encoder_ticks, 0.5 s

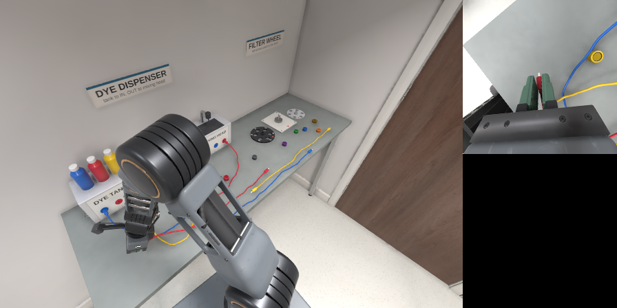R joints -22 28 127 63 20 69, 410 201 76, 12 38 -92, 96 -28 1, 11. Torso joints 515. Base. Camera 5 117 747, 57 -43 -70, -60 -80 0
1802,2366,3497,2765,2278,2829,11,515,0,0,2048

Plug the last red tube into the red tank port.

1750,2408,3440,2668,1985,3243,0,515,0,0,2048
